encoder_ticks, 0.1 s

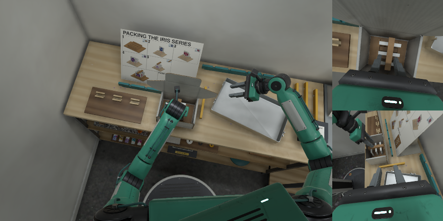R joints 28 42 -27 99 83 -73 -50, 597 -215 255, 18 69 -70, 97 -24 1, 36. L joints 17 3 -33 98 5 -91 19, 565 38 123, 34 -9 -94, -27 -96 -1, 36. Torso joints 827. Base. Camera 163 126 1270, 33 -3 -94, -4 -100 2
2362,2521,1738,3177,2989,1213,1484,36,2241,2087,1667,3166,2109,1011,2262,36,827,0,0,2048

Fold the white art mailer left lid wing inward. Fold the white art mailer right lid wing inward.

2362,2521,1738,3177,2988,1213,1485,36,2260,2133,1689,3205,2193,1008,2169,36,827,0,0,2048
